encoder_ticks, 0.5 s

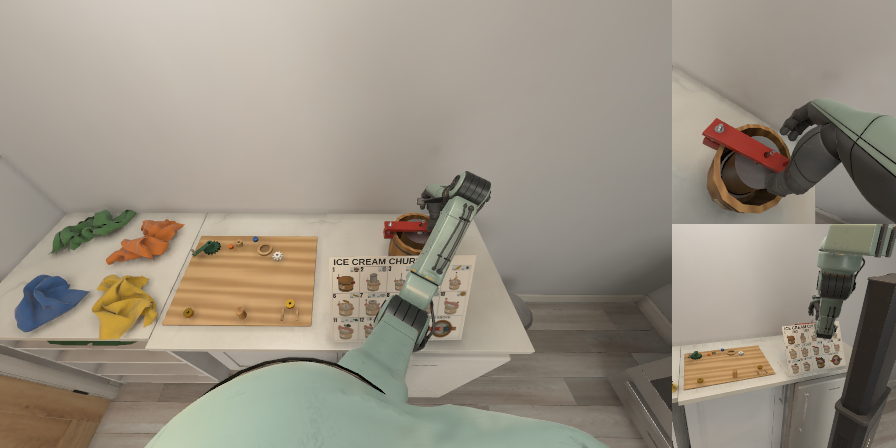R joints 60 39 85 17 -89 -24, 496 -560 250, 1 -3 -100, 86 -51 2, 74, tips 20 12 149, 31 104 150, 8 104 150, -13 48 80. Torso joints 804. Base. Head -25 49. Camera 101 -34 872, 60 -28 -75, -43 -90 0
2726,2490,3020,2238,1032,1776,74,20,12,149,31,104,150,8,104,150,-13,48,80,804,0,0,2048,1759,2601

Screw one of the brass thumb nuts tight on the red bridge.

2626,2378,3187,2219,978,1824,54,20,21,149,31,93,150,8,91,150,-13,48,79,804,0,0,2048,1760,2601
